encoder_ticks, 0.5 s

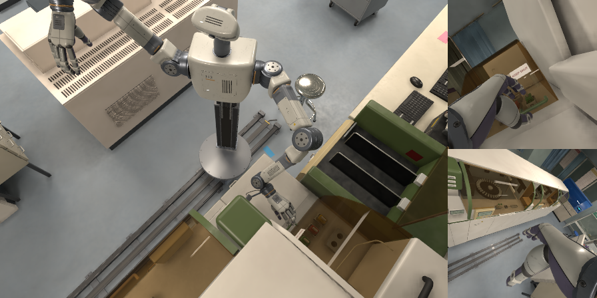R joints 10 136 34 71 129 -101 10, 353 -399 1723, 0 0 -100, 100 0 0, 96, tips 15 -12 123, 21 106 124, 4 106 125, -13 107 122, -28 104 102. L joints 89 34 -143 90 -164 90 -29, 636 395 1075, 51 45 -73, -44 -60 -67, 53, tips 15 -17 124, 21 -76 125, 5 -94 123, -12 -81 121, -27 -79 109. Torso joints 921. Base. Camera 886 157 2374, -40 -8 -91, -17 99 -1
2161,3599,2440,2858,3515,904,2158,96,15,-12,123,21,106,124,4,106,125,-13,107,122,-28,104,102,3066,2433,421,3076,185,3072,1718,53,15,-17,124,21,-76,125,5,-94,123,-12,-81,121,-27,-79,109,921,0,0,2048

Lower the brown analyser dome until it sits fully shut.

2159,3602,2441,2849,3517,901,2154,96,15,-12,123,21,106,124,4,106,125,-13,107,122,-28,104,102,3155,2453,412,3231,219,3163,1706,44,15,-18,124,21,-76,125,4,-77,125,-12,-77,121,-27,-80,109,919,0,0,2048
